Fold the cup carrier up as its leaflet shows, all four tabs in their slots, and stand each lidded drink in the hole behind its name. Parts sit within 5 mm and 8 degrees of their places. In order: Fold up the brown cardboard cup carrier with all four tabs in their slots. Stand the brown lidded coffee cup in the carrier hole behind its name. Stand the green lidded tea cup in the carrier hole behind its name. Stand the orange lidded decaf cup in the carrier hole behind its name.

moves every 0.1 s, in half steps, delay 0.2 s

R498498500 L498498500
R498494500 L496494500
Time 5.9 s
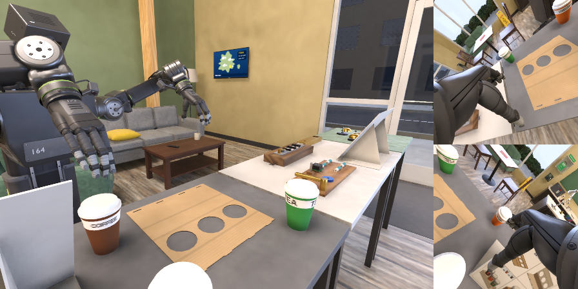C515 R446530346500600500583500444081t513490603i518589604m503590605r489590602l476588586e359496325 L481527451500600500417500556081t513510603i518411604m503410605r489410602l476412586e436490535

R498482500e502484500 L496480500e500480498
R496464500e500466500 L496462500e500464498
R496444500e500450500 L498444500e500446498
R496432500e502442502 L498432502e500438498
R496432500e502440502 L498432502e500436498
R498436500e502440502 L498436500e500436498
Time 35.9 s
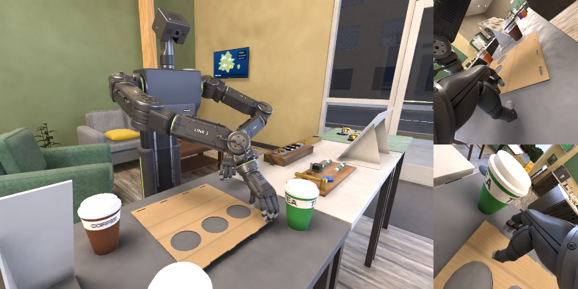C515 R535581390497600504568505427052t513507605i518571605m504571605r489572602l476574592e448516422 L510585447490596473534529589022t513485591i514437591m505463562r492467555l482467550e560530541

Lt529480502i501473505m499491527r500501513l501501506
Lt541463493i503459500m498455543r497479540l498495524
Lt535450480i507457490m498418524r494436540l489465537
Lt511447470m500418495r493417516l480437520
Lt494461474i506486491r496431486l484439499
Lt492481485i503494495m501490493r500475487l496463487
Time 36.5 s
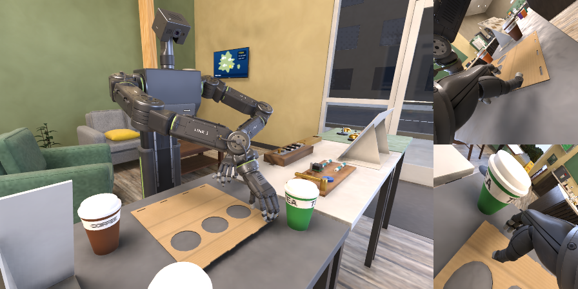C515 R535581390497600504568505427052t513507605i518571605m504571605r489572602l476574592e448516422 L510585447490596473534529589034t559443582i518391590m503403606r487429602l474452584e560530541

Lt492495499i502500500m500506505r501496496l500488491
Lt494505509i502508507m500544518r502523513l502503503
Lt488512515i502519515m500580497r504565507l507536512
Lt482516514i502522515m501578463r505581474l515564494
Lt481514508m502547451r504559452l514559468
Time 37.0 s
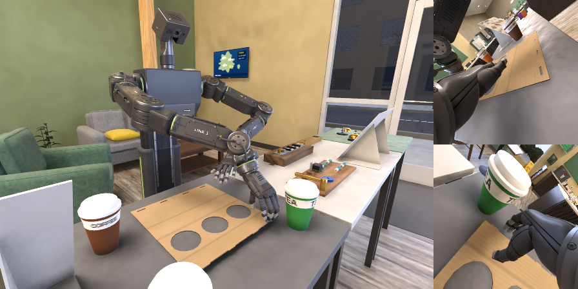C515 R535581390497600504568505427052t513507605i518571605m504571605r489572602l476574592e448516422 L510585447490596473534529589011t548418568i523387589m504402605r487397596l466404578e560530541

Lt488508503r502521456l514530462
Lt495502499i500503502l506505476
Lt499502501m500500494l500500490
Rt500501500r500499500 L500502502m500499496r500499498
R500506502 L508520501t500502501l500499498
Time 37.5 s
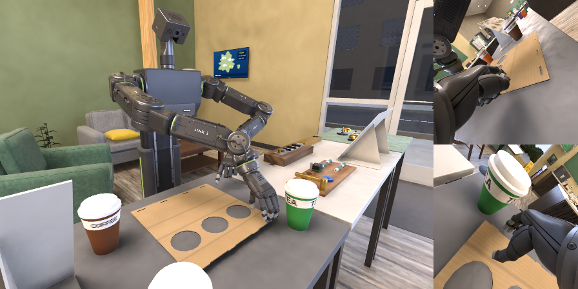C515 R535581390497600504568505427052t513507605i518571605m504571605r489572602l476574592e448516422 L510585447490596473534529589000t528432578i524407602m505467558r492469551l482469549e560530541

R504514500500502500500t500501500l500499500 L518538499500502500500r500500499
R506522500i500499500m500499500 L520548497r500500499
R508526501i500500499m499500500r500499500l500499500 L516548499
R508526501500502500500t500505500i500498500m500499500 L508540501
R506524502t500501500i500499500 L502532500
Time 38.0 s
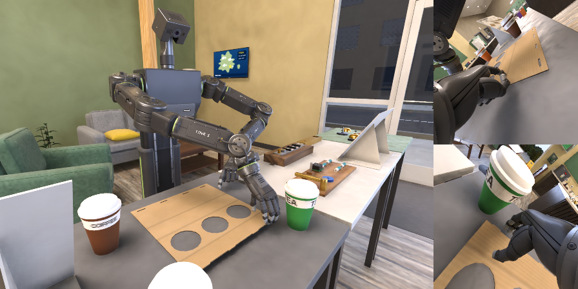C515 R536584390497600504568505427051t513508605i518571605m504571605r489571602l477573592e450517424 L513590447489596473535529589000t528434579i524407602m505466554r492468550l482468546e560530541

R497518508 L498528500
R491510511 L498526502
R487500513 L498522500i499504501
R485490513 Li499507502
R487478511 Li499508503
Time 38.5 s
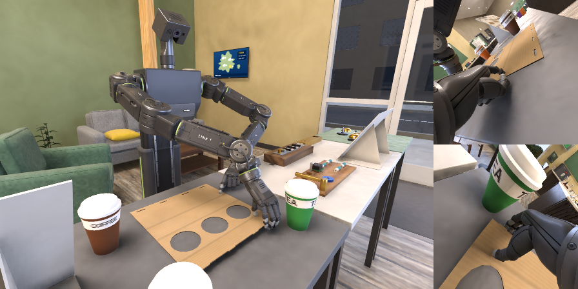C515 R536588391497600504567505426048t513509605i518570605m504570605r489571602l477572592e452520427 L514595447488595471535531588000t528434579i525401599m505466554r492468549l482468546e559533541

R485466511 Lt499500500i499511505
R476456522 Li499512505
R466446534i500497500e453464459 L498512500t499501501i499513505
R457438543i500496500e443460456 Li498514506
R453434549i500494500r500498500l500499500e447458460 Li498514506
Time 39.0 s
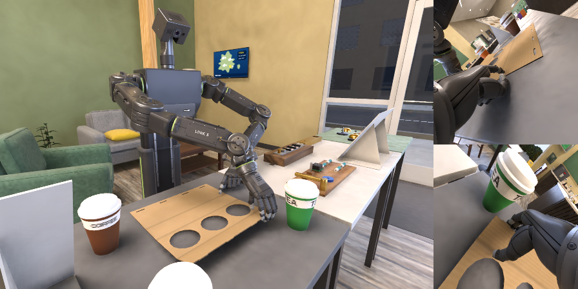C515 R534582394497600503567504426050t513509605i518573605m504570605r489572602l476573592e448518422 L514596447488595470535532588000t527434579i525401598m505466554r492468549l482468546e558533541

R457424545504500502500i500493501r500497500e454454467 Lt500501501i498515506
R461412541i500493501r500496500l501498500e462448471 Li497516506
R461402541506500504500l501498500 Li497516506
R457396547508500505500i500495500l501498500 Li497517506
R446396556508500507500l500499500e459430479 Li497519506
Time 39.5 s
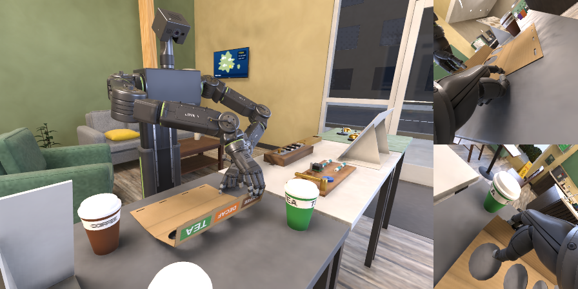C515 R526568402497600504567505426049t513509605i518570606m504571605r489571602l477573592e437509414 L514596447487594470535533588000t527434579i525401599m505466554r492468549l482468546e558533541

R437400566e455406483
R427410577i500496499l499501500e457388489 Li497520507
R420424587504500504500i500497499r500500501e454376497 Li497520507
R416440590r500501500e458384505 Li497521507
R413456592e461392511 Li497520506
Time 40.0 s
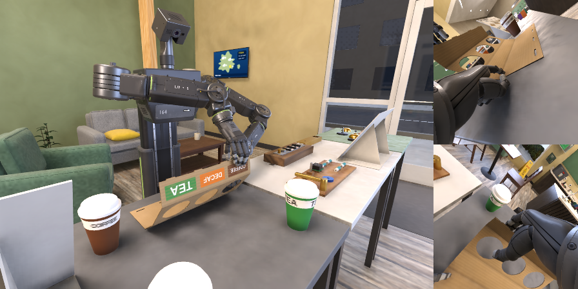C515 R515548414495600506567508426048t513509605i518568605m504570605r489569602l477572592e429494410 L513595446487594470535533588000t527435580i525402600m505466554r492468549l482468546e558533541

R414472590e469404518 Li497522506
R416486588i500499500e473418518 Li497523506
R422498583i499499500e481446515
R433506572i499500500e486480505 Li497523506
R470506532500500500500e494502498 Li497524506
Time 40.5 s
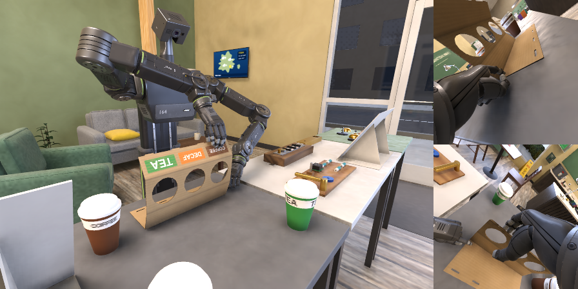C515 R499541432495600507567509426048t513509605i518568605m504570605r489570602l477572592e421473412 L513595446487594469535533588000t527435580i524404600m505466554r492468549l482468546e558533541

R511502487496500498500i500500501 Li497525506
R548500445492500493500i500500501 Li497526506
R570502421491500491500
R580512409487500489500i501500500e526524498 Li497527506
R583524405487500487500i500500499e536530500 Li497527506
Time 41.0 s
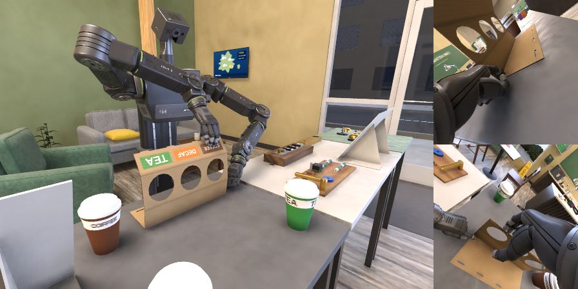C515 R497541434496600505567506426048t513509605i517569606m504570605r489570602l477572592e420472412 L513595446487594469535533588000t527435580i524404601m505466554r492468549l482468546e558533541

R583536407485500487500 Li497528506
R581544407485500487500
R579550407485500487500 Li496529505
R571548405487500487500t500498500i500502501m500502500r500502500l500501500e544548503
R547528397 Li496529505
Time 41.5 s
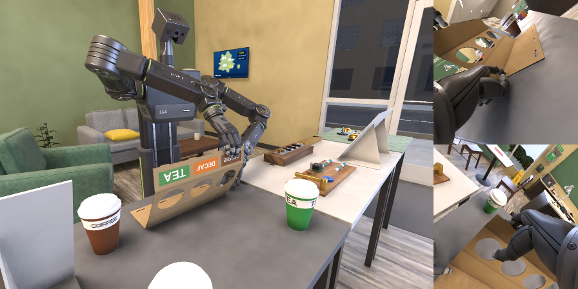C515 R513547416503600497567496426049t513509605i517570605m504570605r489570602l477572592e427478412 L513595446487594469535533588000t527435580i525405601m505466554r492468549l482468546e558534541

R522502387t500497500i500503500m500502500r500503500l500502500 Li496529505
R498476380t500497500i500502500m500502500r500503500l501500501 Li496529505
R487464375t500497500i500503500m500503500r500503500l500503500 Li496530505
R489468375t500496500i500503500m500504500r500504500l500503499
R496480377l500503499e502510498
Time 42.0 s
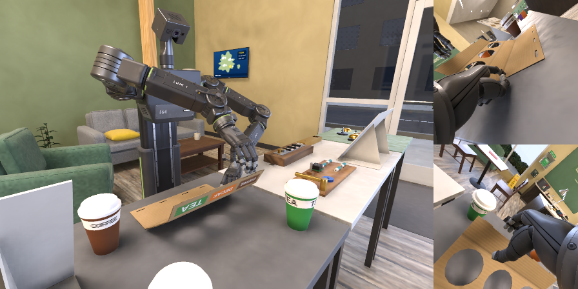C515 R521550395507599493567490426055t512506605i517573605m504573605r489574602l477574592e430484412 L513595446487594469535533587000t527435580i524406601m505466554r492468549l482468546e558533541

R510500390500500500500t500496500i500503500m500504500r500504500l500504499 L502520504i497530505
R518514407i500503500r500502500 Li497531505
R518514437
hold
hold
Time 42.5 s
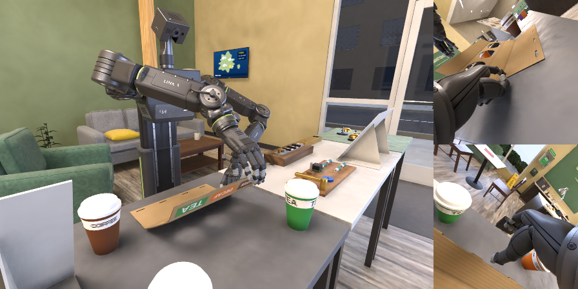C515 R521548373507600493567490426065t512501605i517578606m504578605r489578602l477578591e431486411 L513595446487594469535534588000t527435580i524407601m505466554r492468549l482468546e558533541

hold
hold
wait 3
R504502500
hold
hold
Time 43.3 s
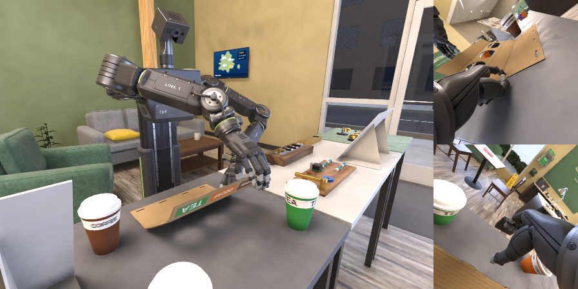C515 R522548371508599493567490426065t512500605i517578606m504578605r489578602l477578591e433489412 L513595446487594469535534588000t527435580i524407602m505466554r492468549l482468546e558533541

Li496531504
hold
hold
R498518498
R494534498500502500500
R490548501 Li496530504
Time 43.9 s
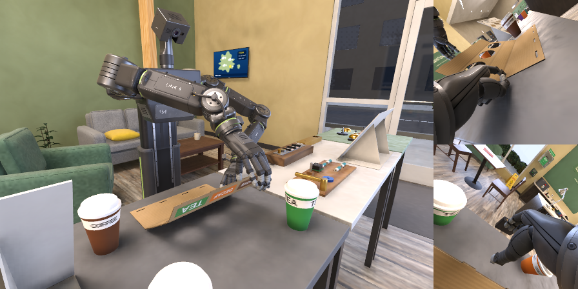C515 R523549371508599493567489426065t512500605i517578606m504578605r489578602l477578591e434489412 L513595446487594469535534587000t527435580i524407602m505466554r492468549l482468546e558533541

R485548507
R481528517
R476502524e474486492
R472478532e466468492
R465462538
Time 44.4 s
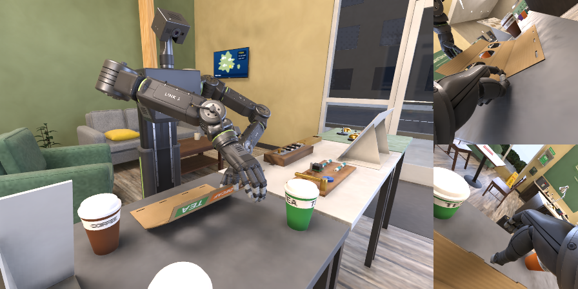C515 R521556372508599492566489426065t512500605i517578606m504578605r489578602l477578591e433492412 L513595446487594469535534587000t527435580i524407602m505466554r492468549l482468546e558533541

R459456547 Li497530504
R452450555
R443450566
R435452576e430452497
R428460583502500502500
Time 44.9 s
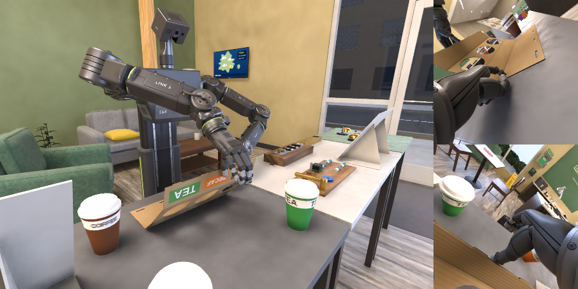C515 R513548380508599492566489426064t513501605i517578606m504579605r489578602l477578591e424485410 L513595446487594469535534587000t527435580i524407602m505466554r492468549l482468546e558534541

R424468587506500504500t501498499
R424476589507500509500
R424486589511500511500
R424498589517500515500e450480505 Li497529505
R424508589521500519500t500498500e458482505
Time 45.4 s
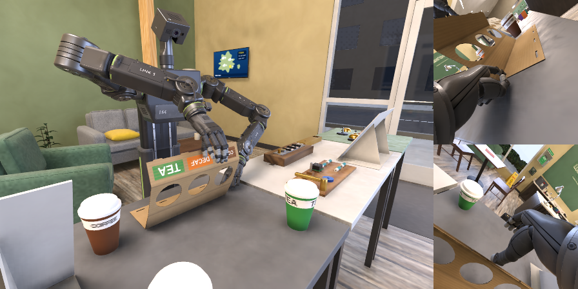C515 R499541396506600494566491425065t513501604i517578606m504579605r489578602l477578591e410478409 L513595446487594469535534588000t527435580i524407602m505466554r492468549l482468546e558534541

R424522589525500522500e466486506
R424532589525500522500
R426542587525500522500
R430546581521500519500
R439550572519498517500 Li496530504
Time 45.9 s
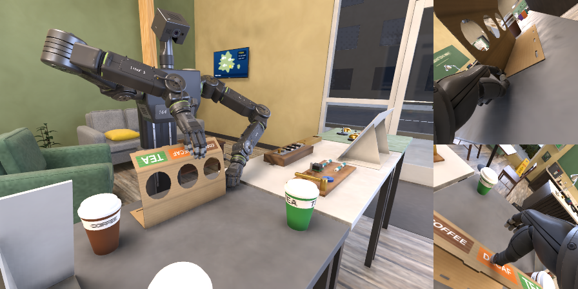C515 R483544413495600507566509425066t513500604i517578606m504579605r489578602l477578591e401475410 L513595446487594469535534588000t527435580i524407602m505466554r492468549l482468546e558534541

R448548561515498513500
R465536540511500509500
R480522523t500499501
hold
Li497530504
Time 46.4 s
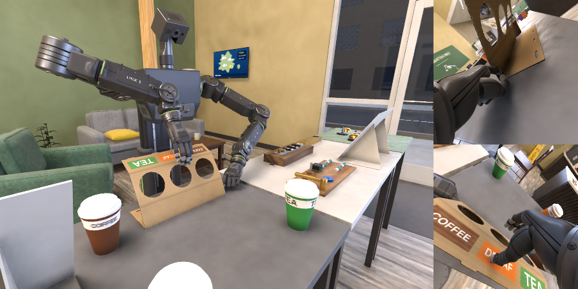C515 R472552426486597517565522427066t513500604i517578606m504579605r489578602l477578591e397478409 L513595446487594469535534587000t527435580i524407602m505466554r492468549l482468546e558534541

hold
hold
R491514511t500500499e502498500
R478530523502498502500t500499499i500498500m500497500r500497500l500497501e498508498
R470546534t500502499i500496500m500495500r500495500l500495501
R465554540502500502500t500504500i500496500m500495500r500495500l500495501
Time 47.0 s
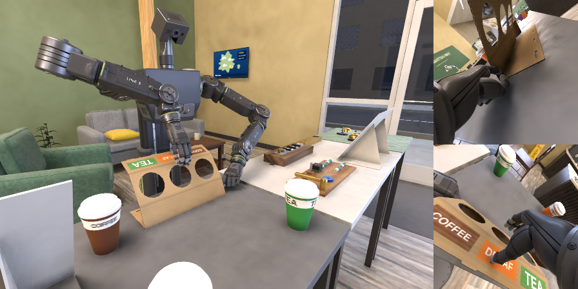C515 R472553426485597518564524427066t513500605i517578606m504579605r489578602l477578591e397479409 L513595446487594469535534587000t527435580i524407602m505466554r492468549l482468546e558534541

R467560538502500502500t500505500i500496500m500495500r500495500l499496500
R474562532502500502500t500506500i500496500m500495500r500495500l499499499
R480566523t500505500i500496500m500495500r500495500l499501499
R489568515502500502500t500505500i500496500m500495500r500495500l499503498
R493568510502500502500t500505500i500496500m500495500r500495500l499503498
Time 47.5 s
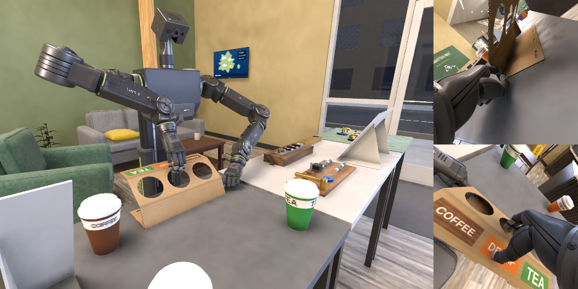C515 R465563433483597519564526428054t513505604i517573605m504572605r489571602l478568593e397484408 L513595446487594469535534587000t527435580i524407602m505466554r492468549l482468546e558534541

R498568504502500502500t500505500i500495500m500495500r500495500l499503498
R502562500502500502500t500501500i500495500m500495500r500495500l499507498e506552494
R504556494i500495500m500495500r500495500
R504538494502500500500i500495500m500495500r500495500l499507498
R504522496t500502500i500495500m500495500r500495500
